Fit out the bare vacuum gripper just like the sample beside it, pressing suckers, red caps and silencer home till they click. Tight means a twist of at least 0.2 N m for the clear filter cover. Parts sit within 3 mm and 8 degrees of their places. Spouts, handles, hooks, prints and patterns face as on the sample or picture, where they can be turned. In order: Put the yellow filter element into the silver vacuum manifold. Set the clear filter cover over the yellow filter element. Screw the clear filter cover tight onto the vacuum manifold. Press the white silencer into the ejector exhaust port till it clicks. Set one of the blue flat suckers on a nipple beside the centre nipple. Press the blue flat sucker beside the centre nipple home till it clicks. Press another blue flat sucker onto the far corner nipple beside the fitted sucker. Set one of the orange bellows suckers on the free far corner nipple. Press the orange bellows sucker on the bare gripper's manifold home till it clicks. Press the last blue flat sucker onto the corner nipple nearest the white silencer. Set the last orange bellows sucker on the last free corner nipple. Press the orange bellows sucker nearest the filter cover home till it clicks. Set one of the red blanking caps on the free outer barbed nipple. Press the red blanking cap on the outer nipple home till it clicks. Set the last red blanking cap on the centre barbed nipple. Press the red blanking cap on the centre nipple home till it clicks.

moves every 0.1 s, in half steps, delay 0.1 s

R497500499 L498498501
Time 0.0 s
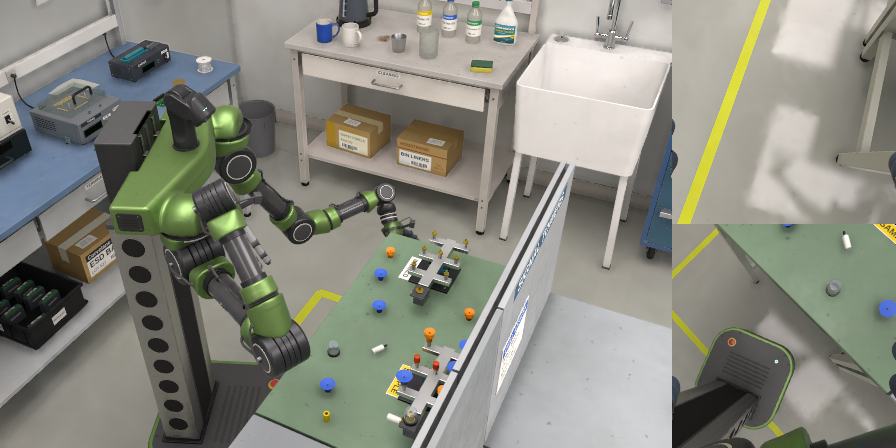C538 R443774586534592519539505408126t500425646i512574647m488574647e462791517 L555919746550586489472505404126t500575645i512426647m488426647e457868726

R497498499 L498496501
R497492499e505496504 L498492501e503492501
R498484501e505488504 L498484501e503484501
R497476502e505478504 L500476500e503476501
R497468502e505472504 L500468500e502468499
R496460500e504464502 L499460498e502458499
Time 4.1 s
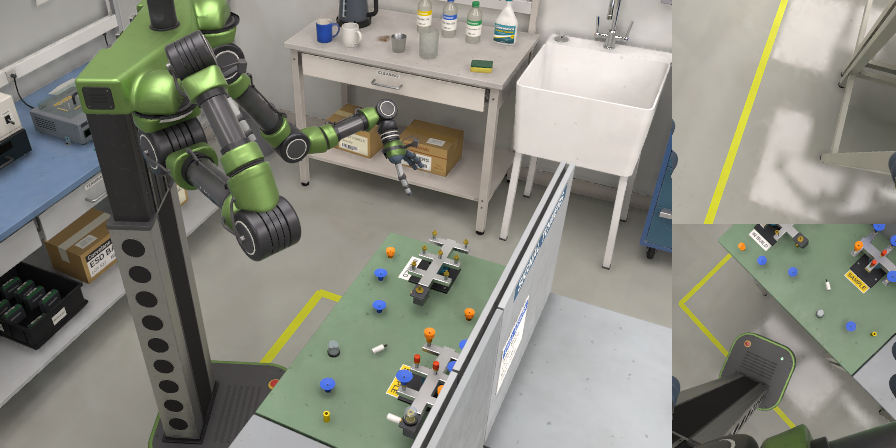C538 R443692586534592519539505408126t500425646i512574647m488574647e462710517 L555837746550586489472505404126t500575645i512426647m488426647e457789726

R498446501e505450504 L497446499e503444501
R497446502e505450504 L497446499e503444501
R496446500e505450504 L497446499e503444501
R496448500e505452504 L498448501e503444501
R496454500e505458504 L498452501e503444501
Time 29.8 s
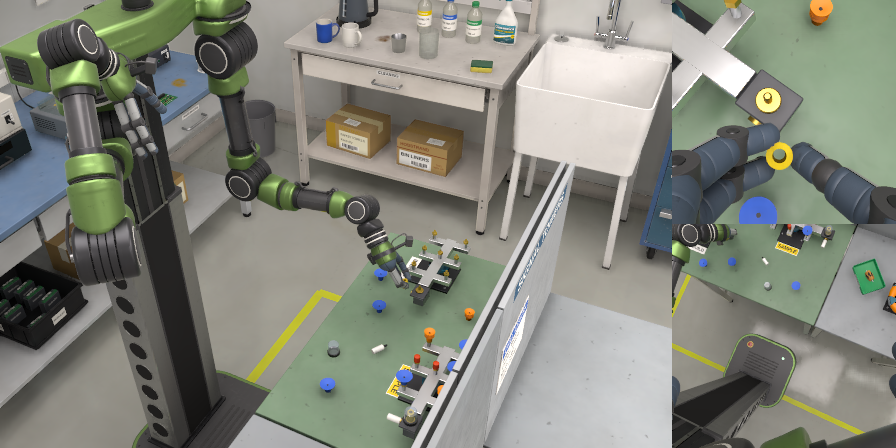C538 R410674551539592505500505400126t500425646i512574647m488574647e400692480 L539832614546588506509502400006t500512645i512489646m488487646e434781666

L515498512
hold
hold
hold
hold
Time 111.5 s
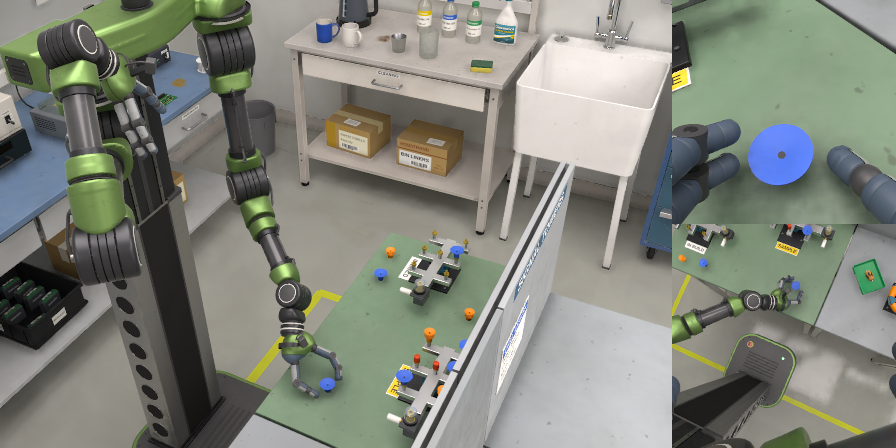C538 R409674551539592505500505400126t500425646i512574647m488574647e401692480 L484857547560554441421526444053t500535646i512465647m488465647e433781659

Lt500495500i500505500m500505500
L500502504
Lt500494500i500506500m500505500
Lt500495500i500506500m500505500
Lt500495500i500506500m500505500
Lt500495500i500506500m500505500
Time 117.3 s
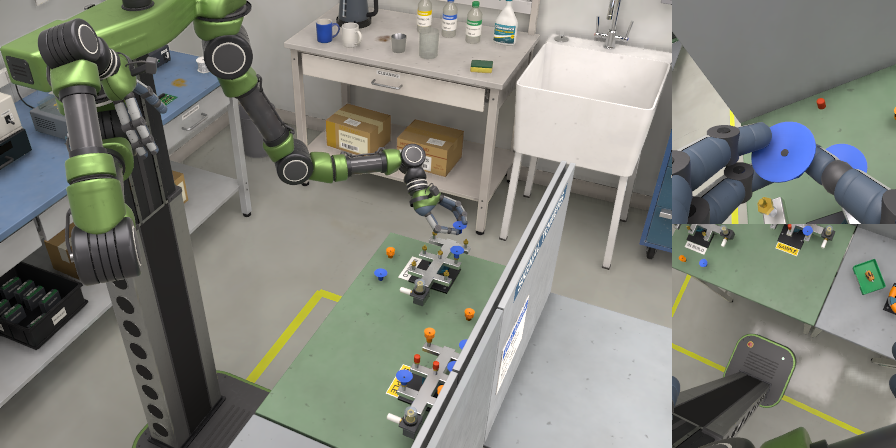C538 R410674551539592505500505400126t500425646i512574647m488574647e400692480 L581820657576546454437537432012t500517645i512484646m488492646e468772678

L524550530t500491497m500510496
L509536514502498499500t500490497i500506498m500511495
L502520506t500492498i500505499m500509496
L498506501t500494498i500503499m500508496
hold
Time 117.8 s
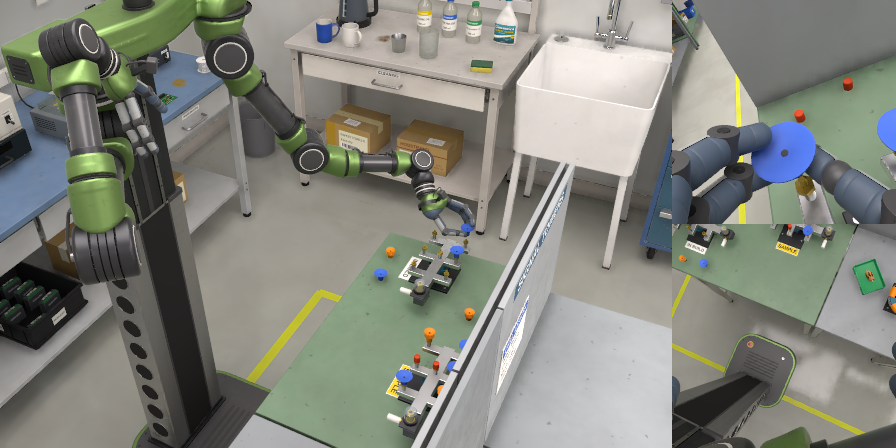C538 R410674551539592505500505400126t500425646i512574647m488574647e400691480 L585828663577546455438538432012t500517645i512484646m488493646e474769680

hold
Lm500508497
hold
hold
hold
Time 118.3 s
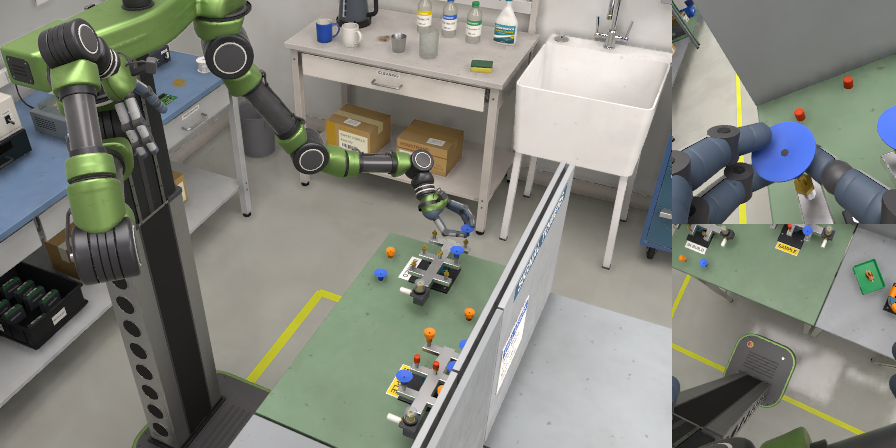C538 R410674551539592505500505400126t500425646i512574647m488574647e400691480 L586828662577546456438538432012t500517645i512484646m488492646e474769680

hold
L496506500
L496512500501500502500
L497518502
L498518501503500501500
L498520501
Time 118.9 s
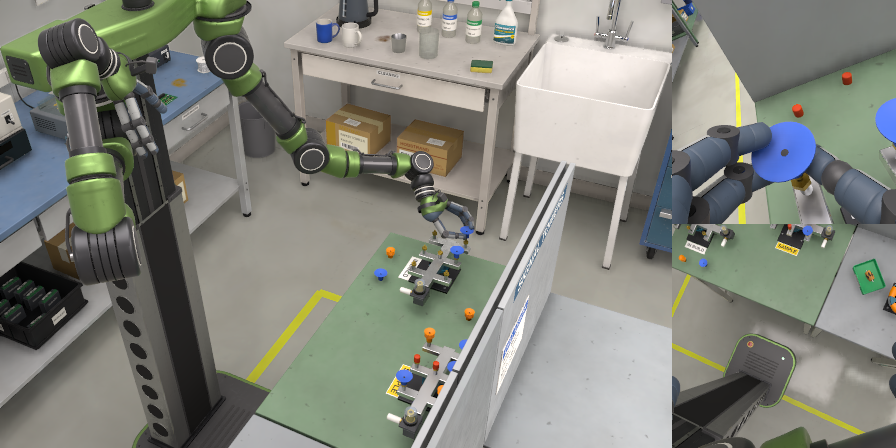C538 R410674551539592505500505400126t500425646i512574647m488574647e400691480 L585830662577547456438538432012t500517645i512484646m488492646e474769680

L498518501
L498518501501500502500
L498516501
L498516501
L496518500t500493498i500505499m500509496
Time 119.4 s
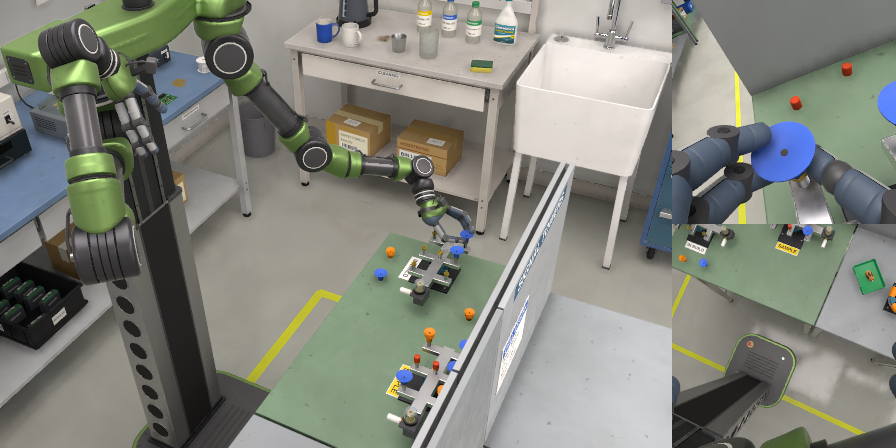C538 R410674551539592505500505400126t500425646i512574647m488574647e400691480 L585834662577547456438539432012t500517645i512484646m488492646e476768680

L496522500t500492497i500506498m500510495
L496526500t500491497i500508498m500512495
L497528502t500491497i500509497m500512494
L497530502t500490496m500510496
L497534502
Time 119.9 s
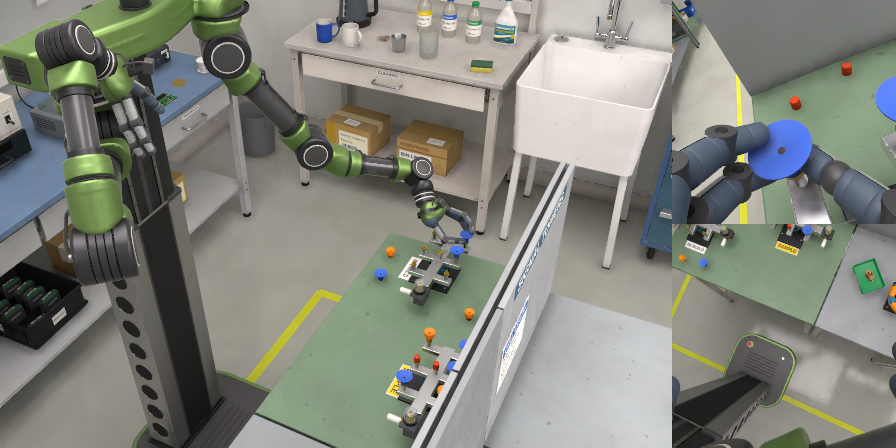C538 R408674550539592505500505400126t500425646i512574647m488574647e401692480 L585835662577546456438540432012t500516644i512483646m488492646e478766681

L497536502
hold
hold
hold
hold
L498516504
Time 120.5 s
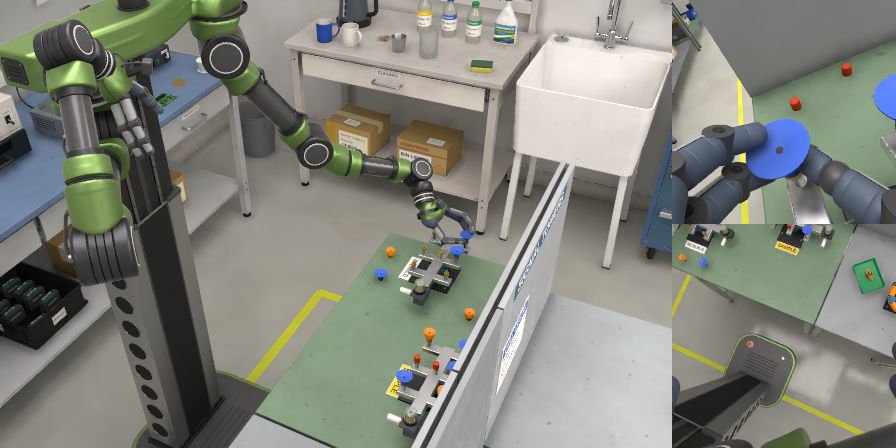C538 R408674550539592505500505400126t500425646i512574647m488574647e401692480 L585835662578545456438541433012t500515643i512481646m488491646e479766681

L498502504
L499496503
L499494503
L498494504t500491497i500509497m500509496
hold
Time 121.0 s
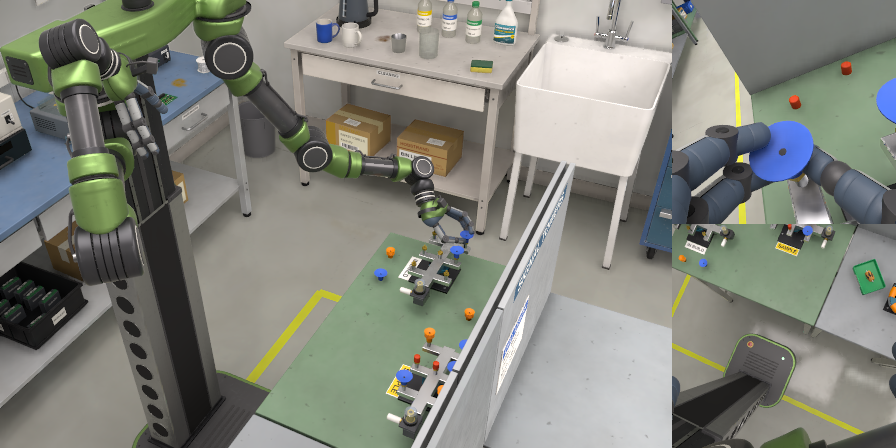C538 R410674551539592505500505400126t500425646i512574647m488574647e401692480 L585834662576547456437539432011t500516644i512484646m488492646e476768680

L497496502i500507498m500508497
hold
hold
hold
L497494502
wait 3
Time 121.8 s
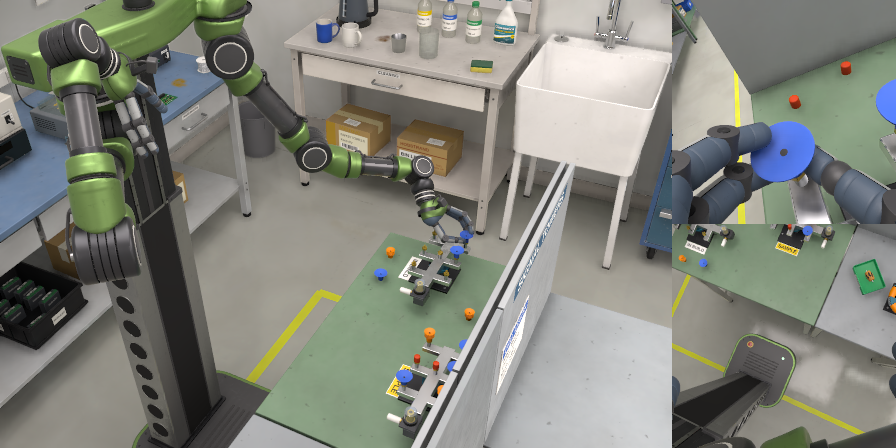C538 R410674551539592505500505400126t500425646i512574647m488574647e400691480 L585834662576548456437538432011t500517644i512484646m488492646e476768680

L497498502
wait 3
Lt500491497i500505498m500506498
Lt500496499i500502499m500503499
Lt500501500i500499500m500499500
Lt500502500i500498500m500498500
L497498499t500503500i500497500m500497500
L497498499t500504500i500495500m500496500
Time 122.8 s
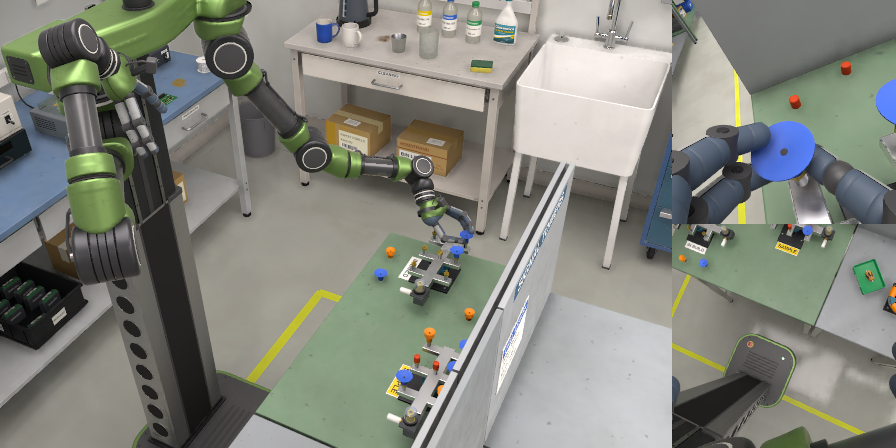C538 R410674551539592505500505400126t500425646i512574647m488574647e400691480 L585834662576548456437539432014t500519645i512483646m488491647e476768680

Lt500511500i500488500m500481499
Lt500516501i500484500m500474499
Lt500512501i500488500m500478500
Lm500488500
Lm500497500
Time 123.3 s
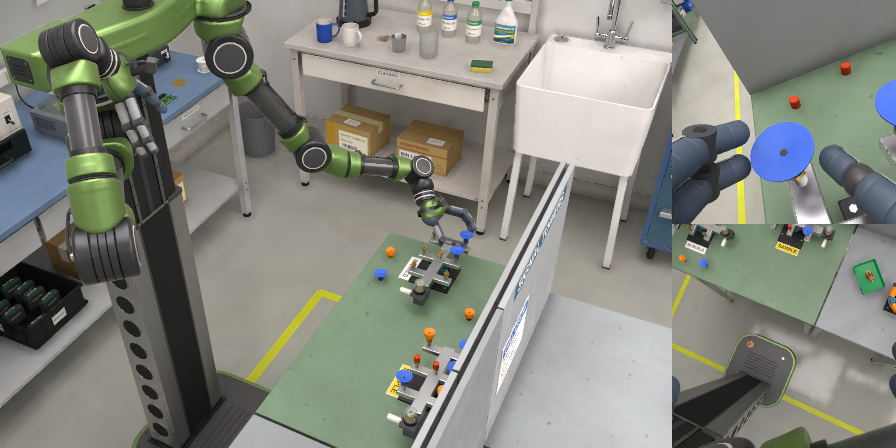C538 R410674551539592505500505400126t500425646i512574647m488574647e400691480 L585834662576548456437538432049t500534646i512468647m488467646e475768680

Lt500501500i500499500
hold
L494482506
L486462511
L473440517497494502500
L456428521495484508500
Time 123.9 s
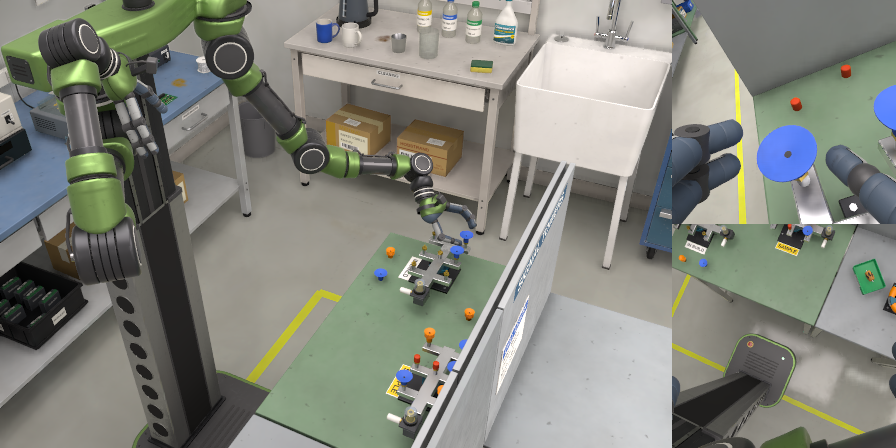C538 R410674551539592505500505400126t500425646i512574647m488574647e400691480 L584829664577548457438538432052t500535646i512467646m488466646e472770680

L437434521493474511500
L421450521491466515500
L412476518487462517500
L412498515487460520500
L419514513487458520500
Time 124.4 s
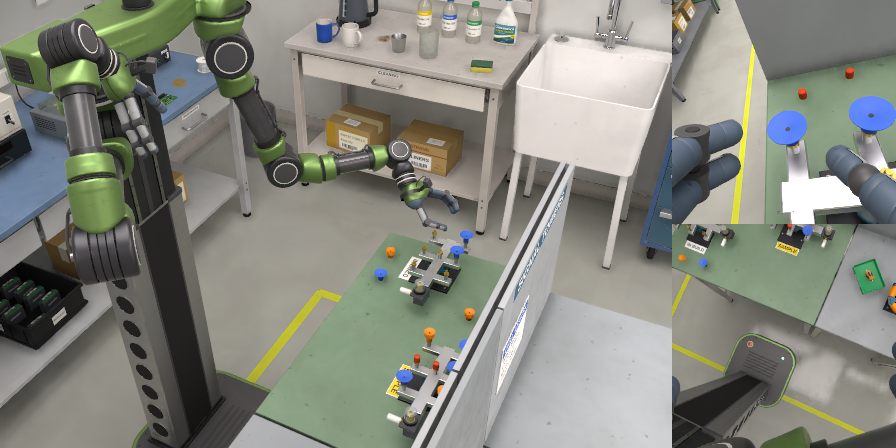C538 R409674551539592505500505400126t500425646i512574647m488574647e400691480 L569821668579554471451527417052t500535646i512466646m488466646e451778675

L425522512488458519500
L428528510488458519500
L430530509488458519500
L432534508488458519500
L433536509489460521500
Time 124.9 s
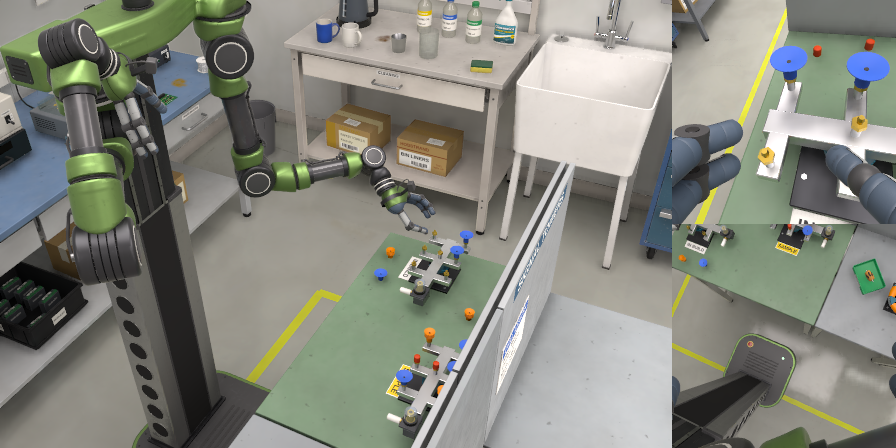C538 R410674551539592505500505400126t500425646i512574647m488574647e400692480 L554827670577564490475514404052t500535646i512466646m488466646e433781670

L434538508489460521500
L434538508489460521500
L433542509488458519500
L431544510488458519500
L428548510488460519500
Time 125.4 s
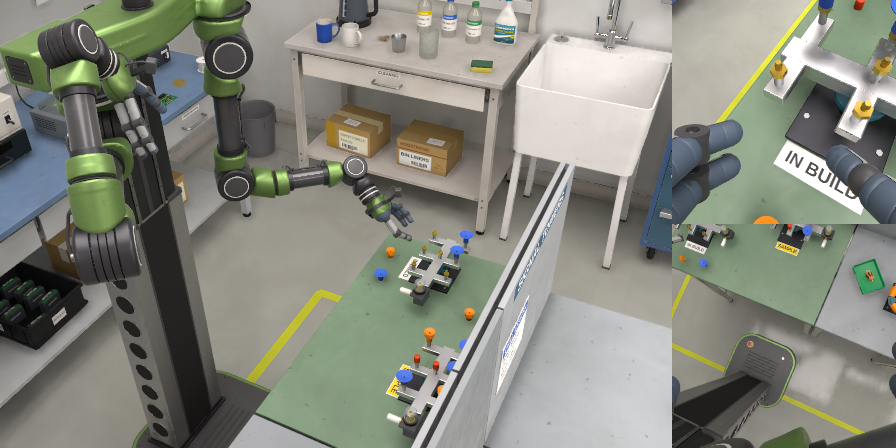C538 R410674551539592505500505400126t500425646i512574647m488574647e401692480 L542834671568573504499506400052t500535646i512466646m488466646e422781667

L430550509488462519500
L440550510491468515500
L454548510493474511500
L472534508495484508500
L486520504
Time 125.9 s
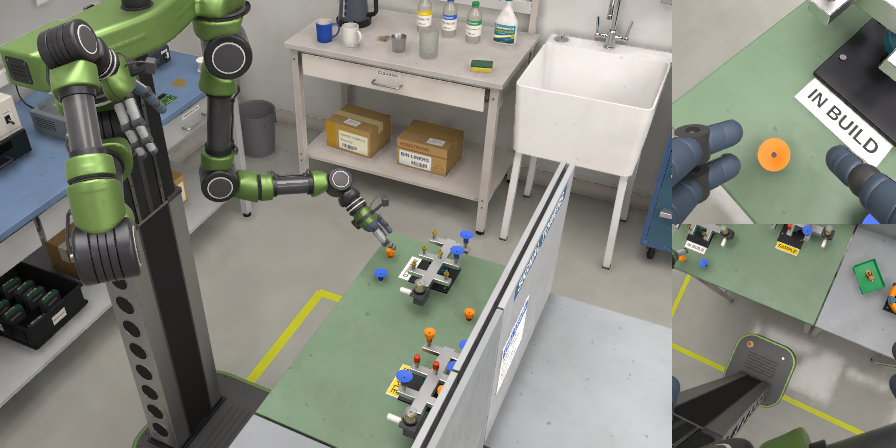C538 R409674551539592505500505400126t500425646i512574647m488574647e401692480 L529845673557581514523500403052t500535646i512466646m488466646e412780665

hold
hold
hold
L502512503t500497500i500502500m500502500
L506526506t500495500i500505500m500505500
L510542508
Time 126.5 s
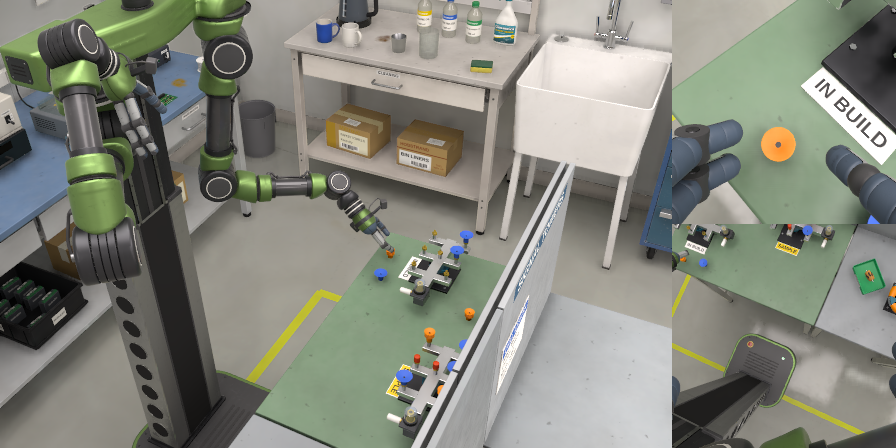C538 R409674551539592505500505400126t500425646i512574647m488574647e401692480 L529847673556581514524500403050t500534646i512467646m488466646e412780665

L513548509t500498499i500501500m500501500
L511546507t500494498i500504499m500504499
L510536505t500499500i500501500m500501500
L505522504
Lt500502501m500500501
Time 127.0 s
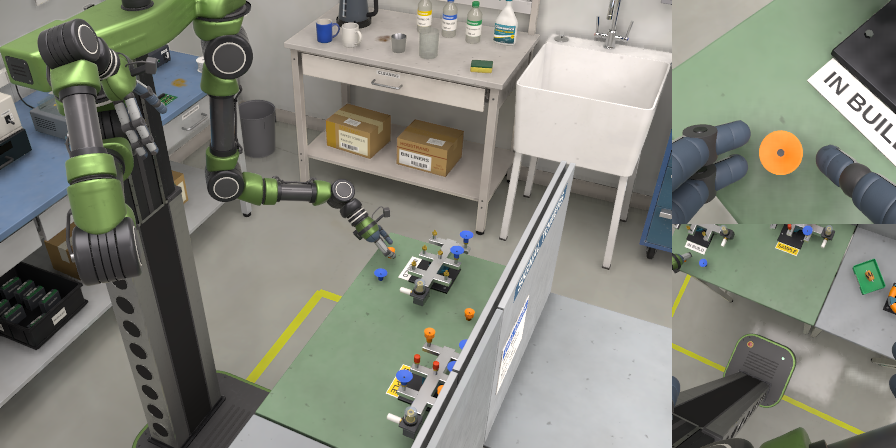C538 R410674551539592505500505400126t500425646i512574647m488574647e401692480 L531855674556582514524500403039t500528645i512472646m488471646e416780666

hold
hold
L498500501t500496500i500504500m500504500
Lt500495500i500505500m500505500
Lt500495500m500505500
Lt500495500i500505500m500505500
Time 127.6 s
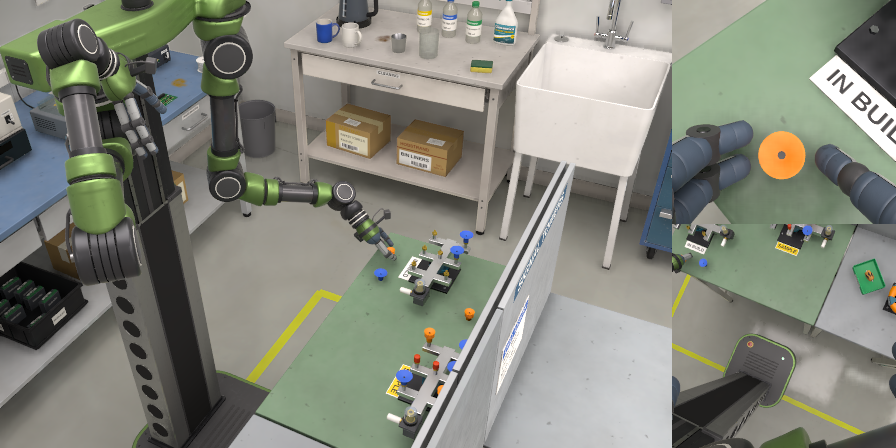C538 R409674551539592505500505400126t500425646i512574647m488574647e401692480 L532856674556581514524500403035t500526645i512475646m488474647e417780666

Lt500495500i500505500m500505500
Lt500495500i500505500m500505500
Lt500495500i500505500m500505500
Lt500495500i500505500m500505500
Lt500495500i500505500m500505500
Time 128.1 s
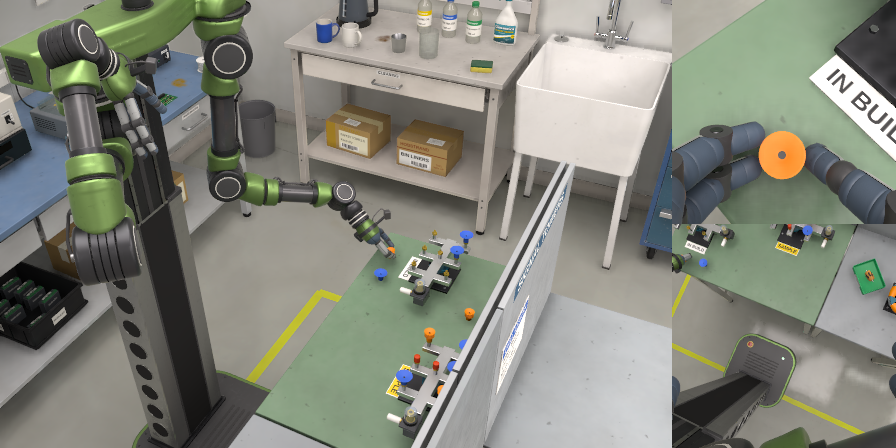C538 R409674551539592505500505400126t500425646i512574647m488574647e401692480 L532856674556581514524500403021t500519646i512481647m488481647e417780666

Lt500501500i500499500m500502500
Lt500496498i500503499m500503499
Lt500492497i500506498m500506498
Lt500488495i500509497m500508497
Lt500489496
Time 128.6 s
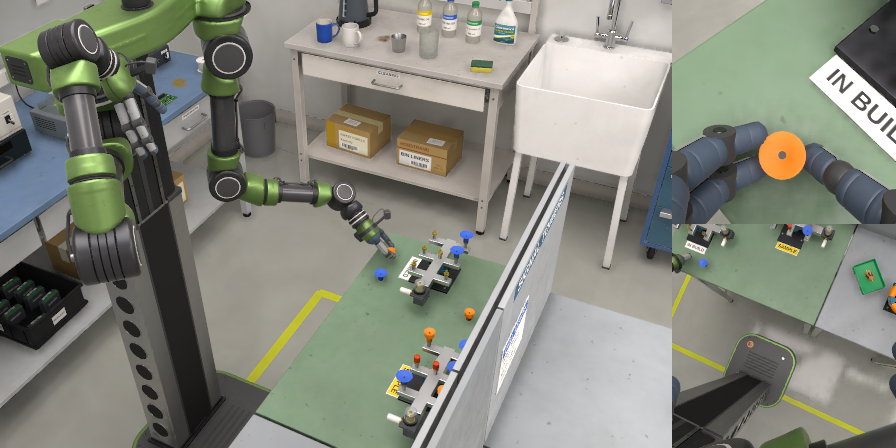C538 R410674551539592505500505400126t500425646i512574647m488574647e401692480 L532856674556581514524500403018t500518645i512482647m488482647e417780666

Li500509497m500509497
hold
hold
L506480501501500502500
L514462500
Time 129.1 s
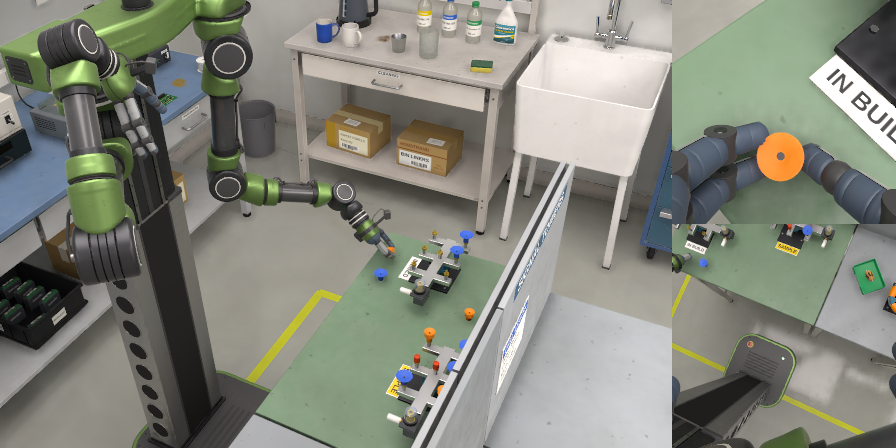C538 R410674551539592505500505400126t500425646i512574647m488574647e401692480 L532856674556581514524500403017t500517645i512482647m488483647e417780666

L533440500502500503500
L551428499502502503500
L573418496502502506500
L588414497502502506500
L595414497503502508500
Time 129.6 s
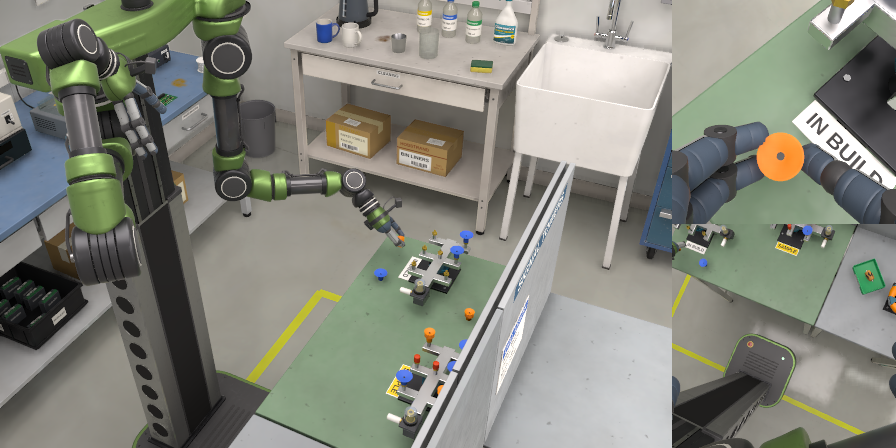C538 R409674551539592505500505400126t500425646i512574647m488574647e401692480 L541844674554583515524502403017t500517645i512482647m488483647e421781667

L594418495503502508500
L585428496503502508500
L576440497
L564458497502502503500
L553474497501502502500
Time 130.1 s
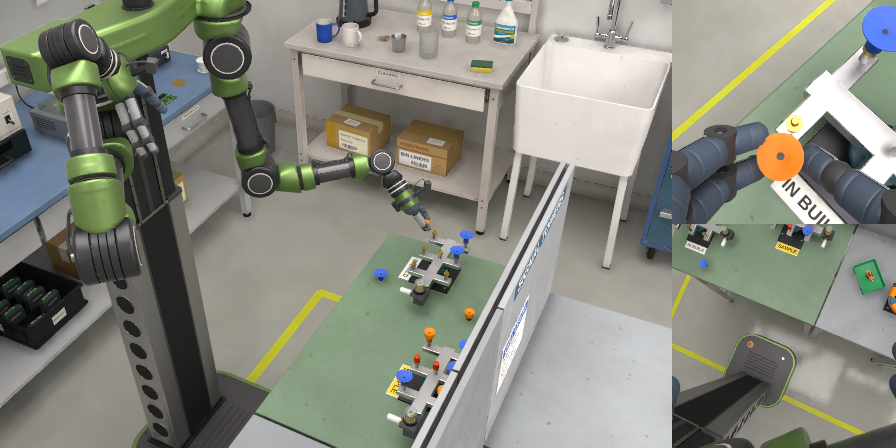C538 R410674551539592505500505400126t500425646i512574647m488574647e400692480 L559829673550585516522505403017t500517645i512482647m488483647e439780670

L533486500
L517494501
hold
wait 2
L496506500
L496514500t500491498i500510497
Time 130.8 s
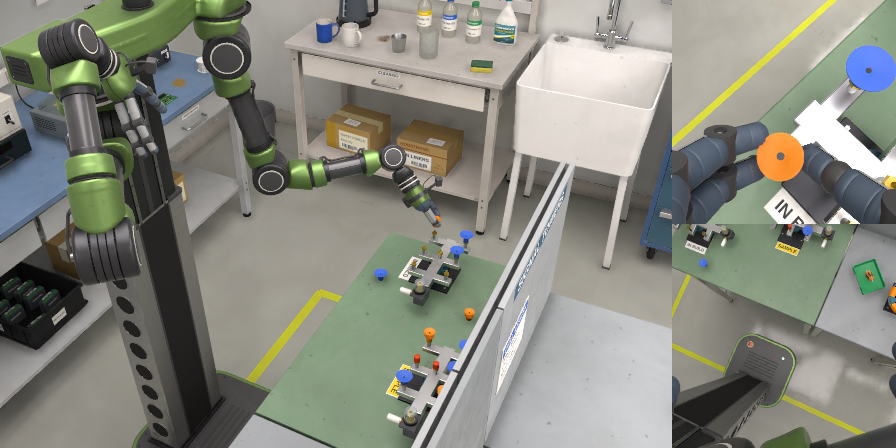C538 R410674551539592505500505400126t500425646i512574647m488574647e400692480 L564826673550585516522505402017t500517645i512482647m488483647e447779671

L496520500499500503500
L498522501
L498522501
L498520501
L498514501
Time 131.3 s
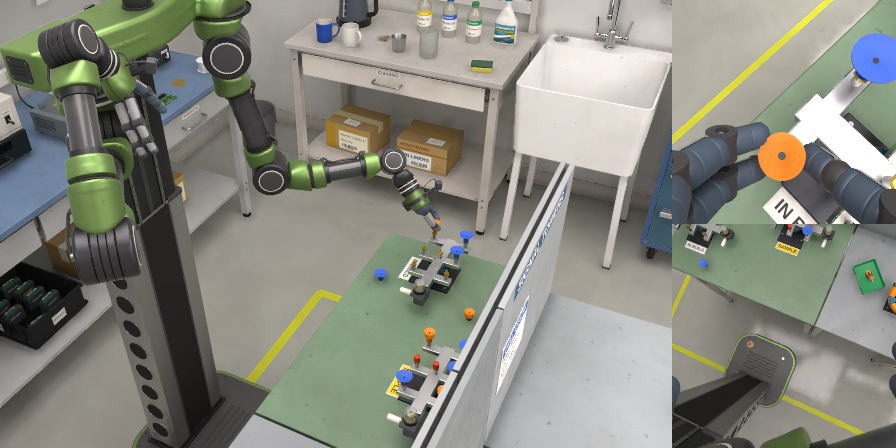C538 R410674551539592505500505400126t500425646i512574647m488574647e400692480 L564830672549586515521505402017t500517646i512483646m488483647e447779671

hold
hold
hold
hold
hold
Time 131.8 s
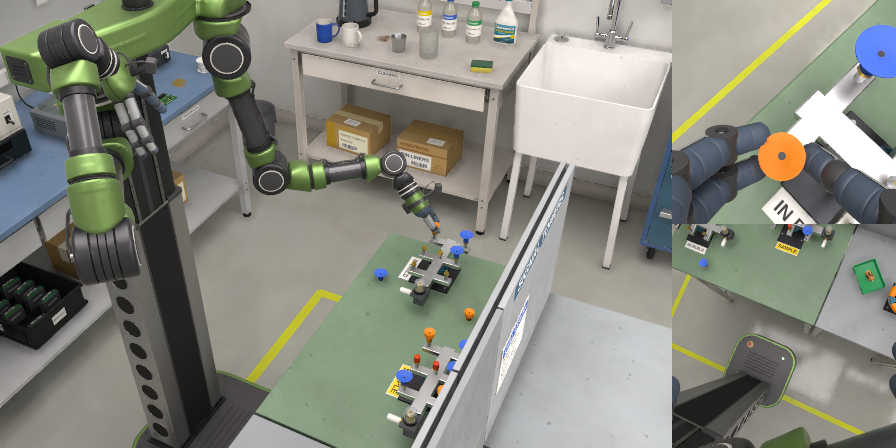C538 R409674551539592505500505400126t500425646i512574647m488574647e400692480 L564832672549586515521505402017t500517646i512483646m488483647e447779671

L498502501
hold
hold
Lt500495498i500504498m500504498
Lt500501500i500501500m500501500
Lt500502500i500499500m500498500
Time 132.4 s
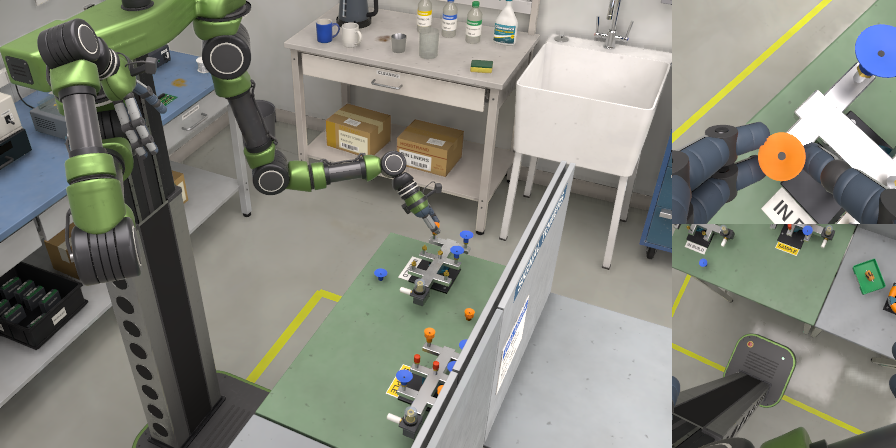C538 R409674551539592505500505400126t500425646i512574647m488574647e400692480 L564832672549586515521505402018t500517646i512482646m488483647e447779671

Lt500503500i500497500m500497500
Lt500504500i500496500m500496500
Lt500507500i500493500m500494500
Lt500505500i500496500
L499498503
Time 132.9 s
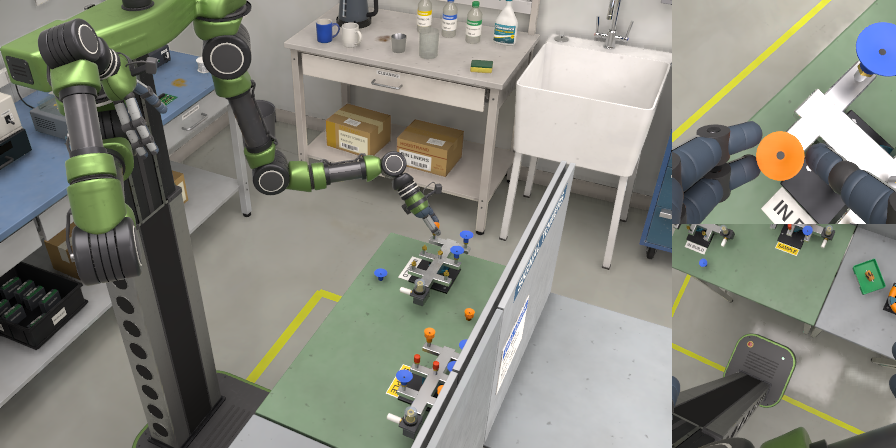C538 R410674551539592505500505400126t500425646i512574647m488574647e400692480 L564832672549586515521505402031t500525646i512476647m488477647e447779671

hold
hold
L499492503
L499482503
L497472507
L496466512
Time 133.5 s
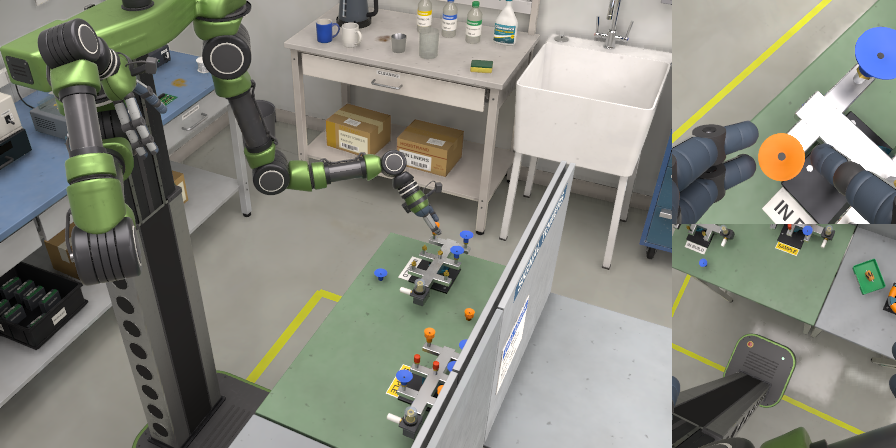C538 R410674551539592505500505400126t500425646i512574647m488574647e400692480 L564831672549586515521505402033t500525646i512476647m488475647e447779671

L493470519
L493476526
L491490531
L492500533
L494510528
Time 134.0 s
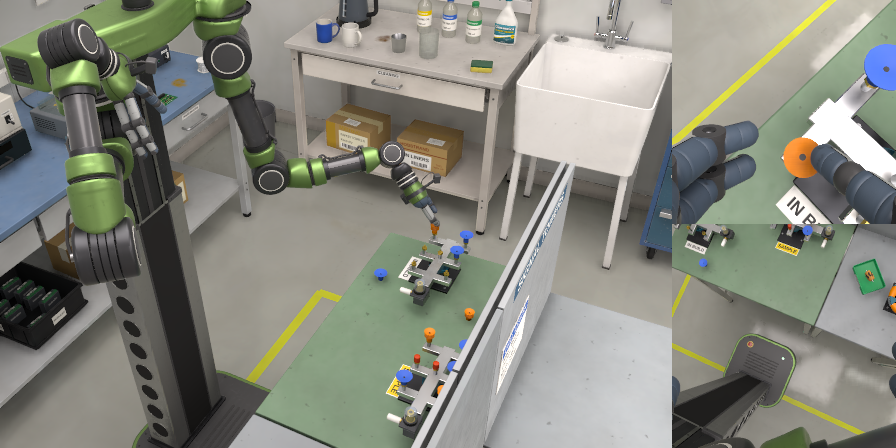C538 R410674551539592505500505400126t500425646i512574647m488574647e400692480 L563826677549586515521505402033t500525646i512476647m488475647e447779672

L497516518
L500520507
L500526504
L500530504
L500534504
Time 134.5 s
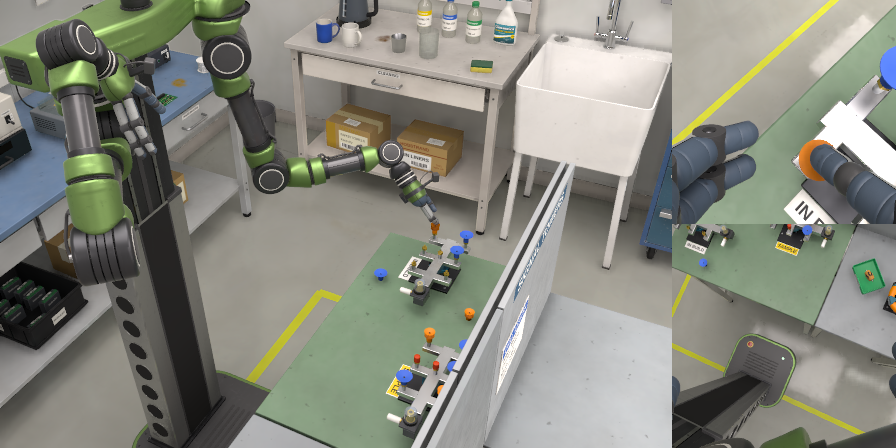C538 R409674550539592505500505400126t500425646i512574647m488574647e400692480 L563827679550585514521504402032t500525645i512476647m488475647e447779672

L500536507t500501501
L500540507
L498542508t500503502
hold
L498540508t500504503
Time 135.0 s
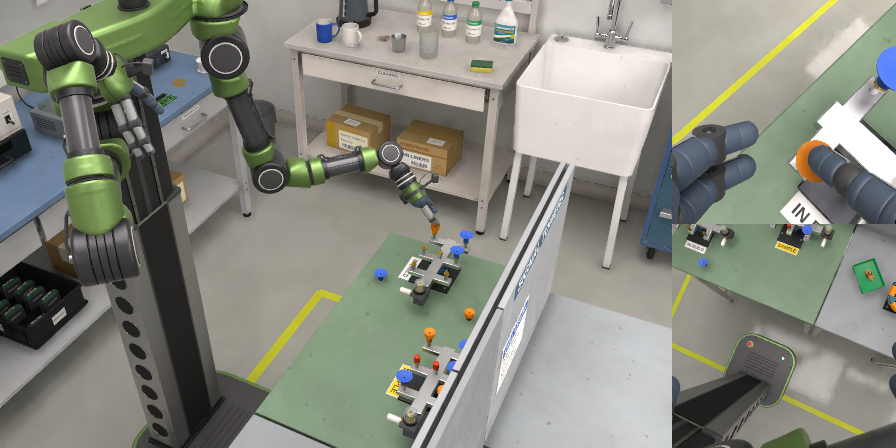C538 R408674550539592505500505400126t500425646i512574647m488574647e402692480 L563828678551585513521502402031t500524644i512476647m488475647e447779672

hold
Lt500504504
Lt500505504
L500536507t500510504i500495500m500495500
L500522507t500518503i500490500m500490500
L496504505t500520503
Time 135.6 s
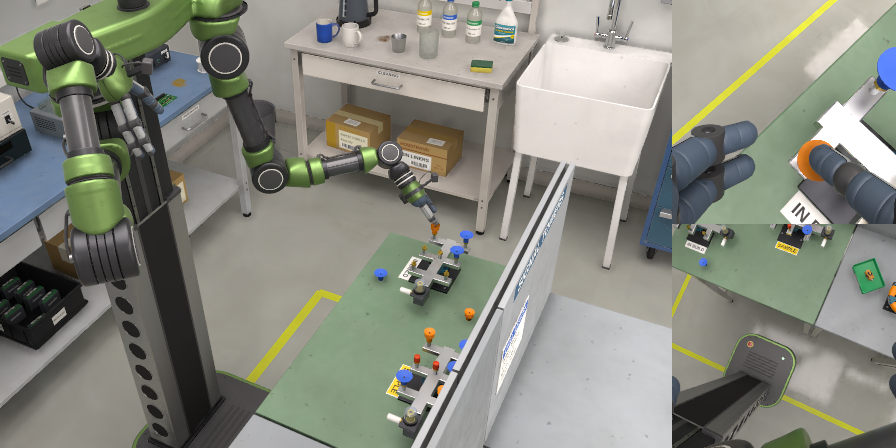C538 R408674551539592505500505400126t500425646i512574647m488574647e402692480 L563828679551585513521502402037t500526645i512472647m488472647e447779673

L478494488509496504500t500521502
L453490463512494497500t500519502i500497500
L426500438518490491500t500515500
L404508426521488484500t500500499
L391520420522486482500t500491499
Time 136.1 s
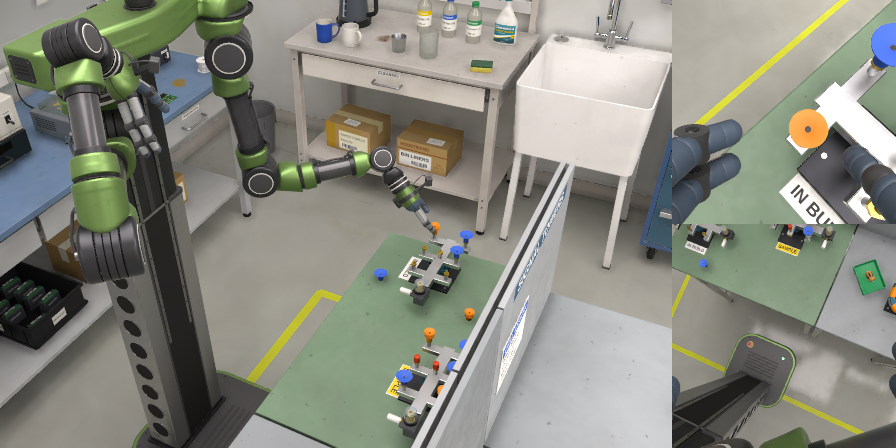C538 R411674551539592505500505400126t500425646i512574647m488574647e401692480 L554828672552583522526510404064t500547647i512466647m488466647e434781669

L389530421522484479500t500489499
L392538422524484478500
L395544424524484478500
L402548427524486478500
L409550430520488480500
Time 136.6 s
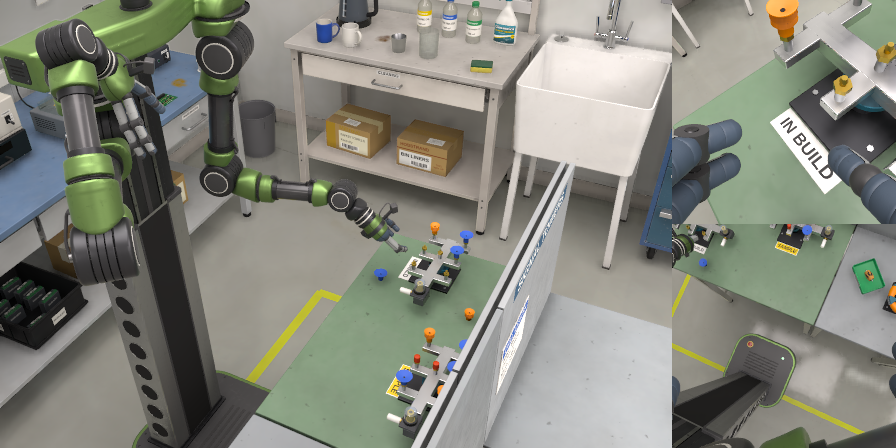C538 R409674551539592505500505400126t500425646i512574647m488574647e400692480 L534834657558571540538520410053t500536646i512466647m488466647e414780672

L418552438516490480500
L433554450514492484500
L454554468509492487500
L475550483506494491500
L490536495
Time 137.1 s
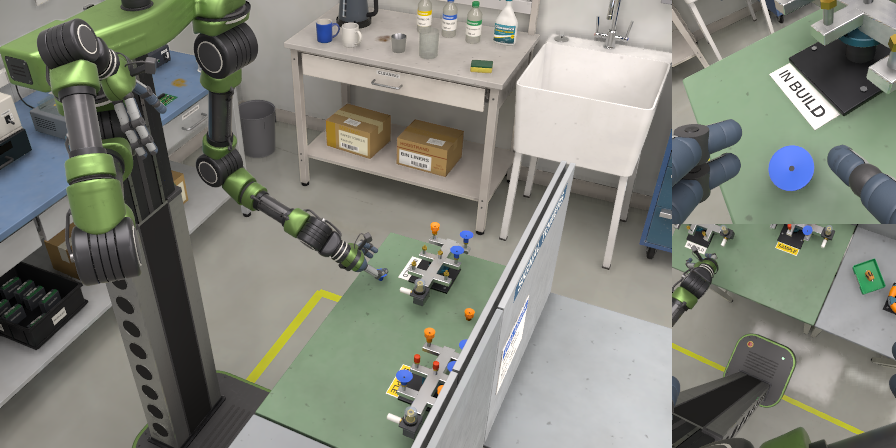C538 R409674551539592505500505400126t500425646i512574647m488574647e401692480 L520845646563558552547526416053t500536646i512466647m488466647e412779681

hold
hold
L499502503500500500500
hold
hold
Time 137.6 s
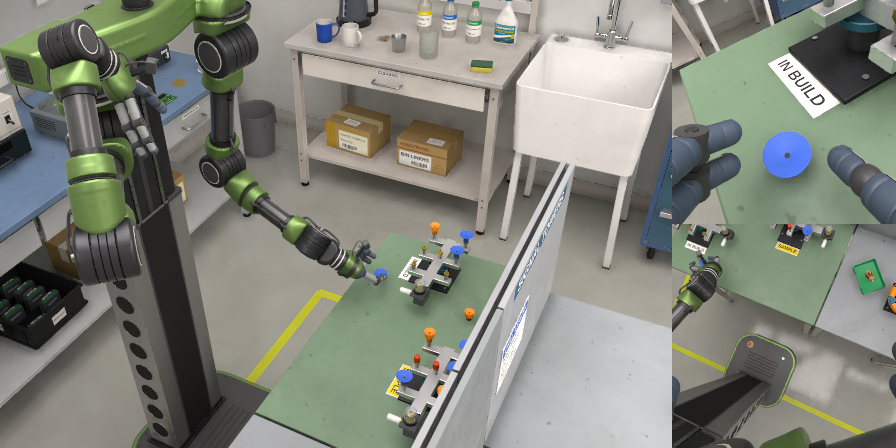C538 R410674551539592505500505400126t500425646i512574647m488574647e401692480 L520848646563557553548526416053t500536646i512466647m488466647e413779681

L502512506
L506524510
L511538514
L514544515
L513542513
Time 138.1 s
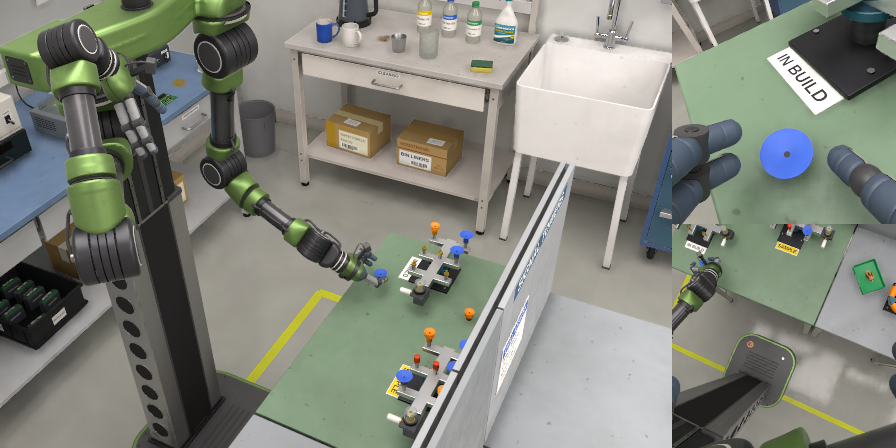C538 R409674551539592505500505400126t500425646i512574647m488574647e401692480 L521852647563557553548526416053t500536646i512466647m488466647e414779679

L509534511500500500500
L505520508
L502510503
hold
hold
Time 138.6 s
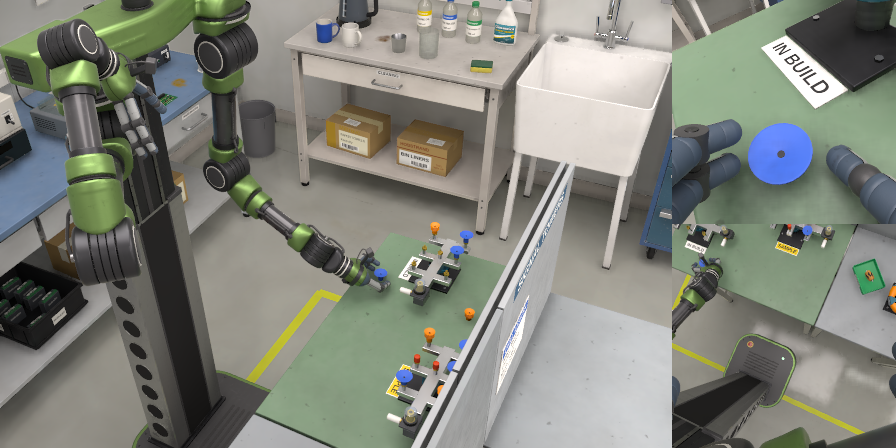C538 R409674551539592505500505400126t500425646i512574647m488574647e401692480 L523857648563557553548526416052t500535646i512466647m488466647e417780677

hold
Lt500496500i500504500m500504500
Lt500495500i500505500m500505500
Lt500495500i500505500m500505500
Lt500495500i500505500m500506500
Lt500495500i500505500m500506500
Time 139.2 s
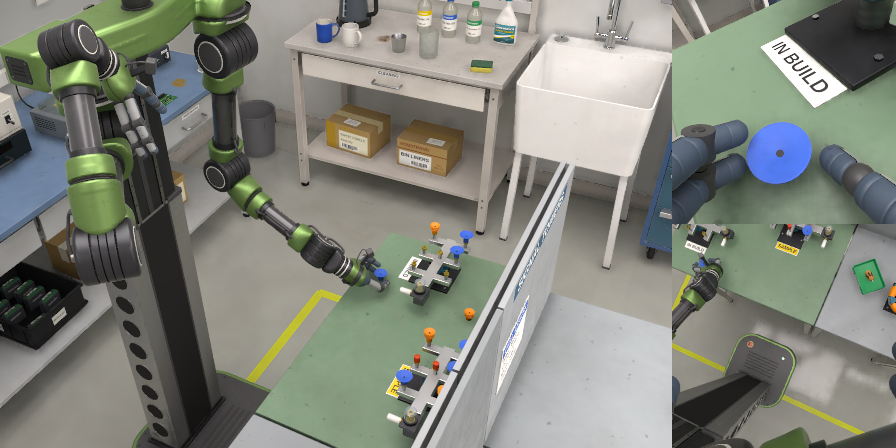C538 R410674551539592505500505400126t500425646i512574647m488574647e401692480 L523857648563557553548526416042t500530646i512471647m488471647e417780677

Lt500495500i500505500m500506500
Lt500495500i500505500m500506500
Lt500495500i500505500m500506500
Lt500495500i500505500m500506500
Lt500495500i500505500m500506500
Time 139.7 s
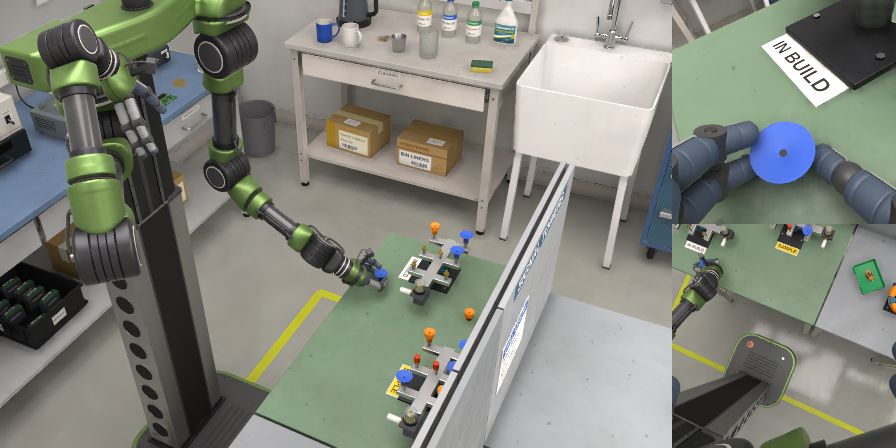C538 R409674551539592505500505400126t500425646i512574647m488574647e401692480 L523858649563557553548526416028t500523646i512477647m488479647e417780677

Lt500495500i500505500m500506500
Lt500495500i500505500m500506500
Lt500500499i500506500m500506500
Lt500501500i500506500m500506500
Li500506500m500506500
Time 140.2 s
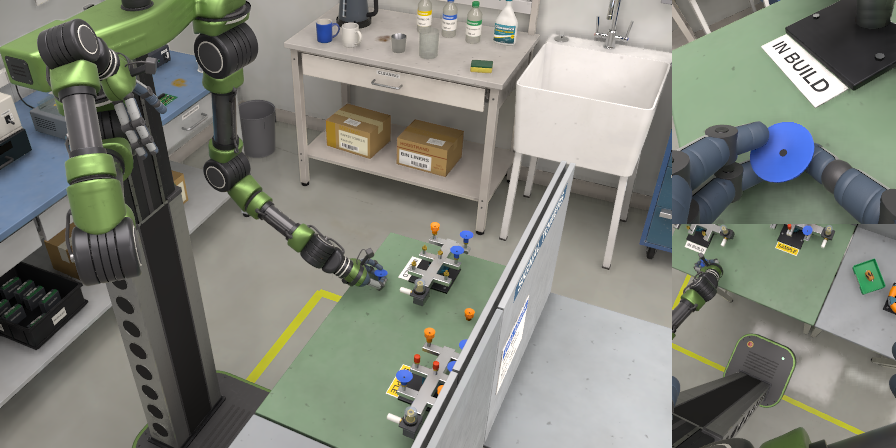C538 R409674551539592505500505400126t500425646i512574647m488574647e401692480 L523857649563557553548526416016t500519645i512483647m488488647e417780677

Li500507499m500506499
Li500507499m500506500
Li500508499m500505500
Li500508499m500501500
Li500508499m500500499
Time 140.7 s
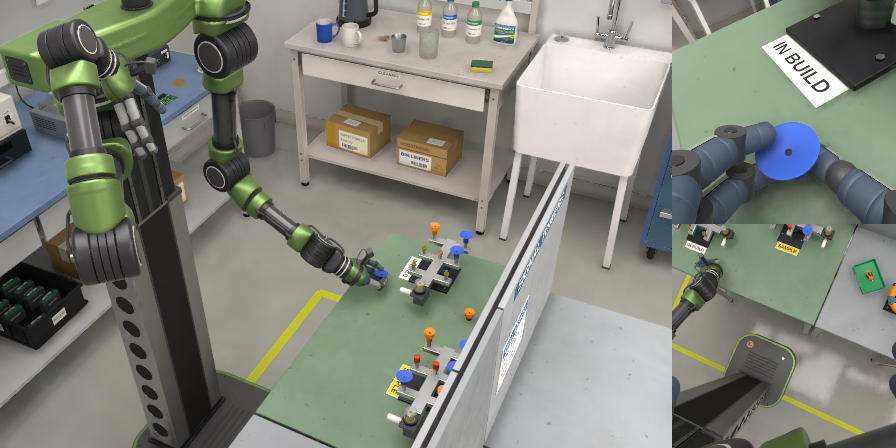C538 R409674551539592505500505400126t500425646i512574647m488574647e401692480 L523857649563557553548526416013t500521646i512487648m488493648e417780677

Lt500498499i500504498m500503499
Lt500494498i500507497m500506498
Lt500489496i500511495m500510496
Lt500487495i500513494m500511495
hold
